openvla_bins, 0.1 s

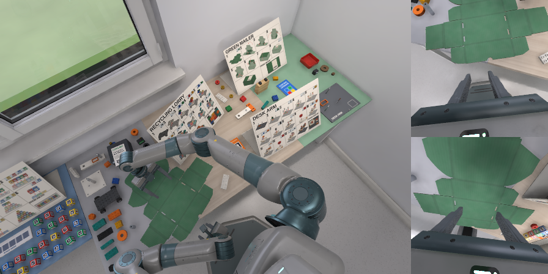R -217 251 1115, 43 57 70, 54 -78 31, 100. L -4 449 1046, -28 18 94, 54 -78 31, 52. Base. Camera 1197, -8 -41 -91

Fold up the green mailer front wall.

129 131 135 128 128 128 199 128 129 129 128 128 128 104 128 128 128
